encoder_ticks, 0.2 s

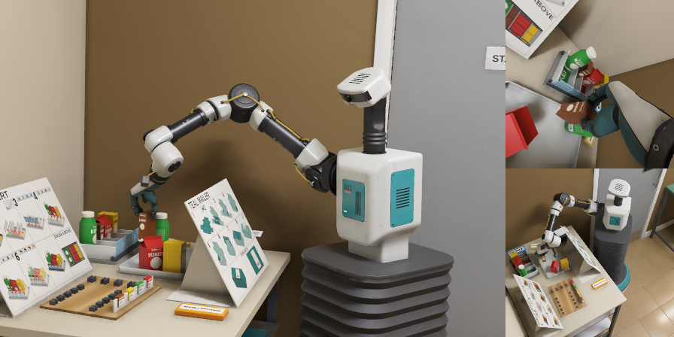R joints -28 137 84 -86 65 -107, 450 -522 1011, -31 -15 -94, 46 -89 -1, 23, tips 15 28 124, 24 65 126, 6 66 125, -10 42 56, -22 41 51. Torso joints 286. Base. Camera 1442 1333 1470, -59 -79 -14, -80 59 5
1733,3612,3001,1068,2784,827,23,15,28,124,24,65,126,6,66,125,-10,42,56,-22,41,51,286,0,0,2048

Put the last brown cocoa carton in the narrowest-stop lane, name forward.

1711,3629,2960,1128,2841,875,8,17,45,120,23,55,123,6,58,122,-10,44,55,-21,41,51,286,0,0,2048
